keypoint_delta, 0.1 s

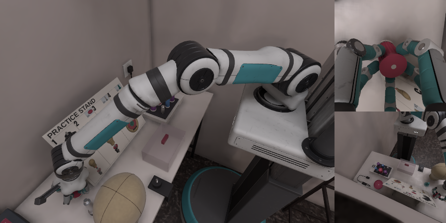R -330 676 272, -28 96 7, 0 -7 100, 36, tips 0 -27 146, 27 -9 146, 16 23 146, -14 20 147, -23 -8 147. Base. Camera 772, 2 70 71, 100 -3 0

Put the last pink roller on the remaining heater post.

R509455513501500516501502486t500510495i486505494m491488493r509487492l515505492 B500500500
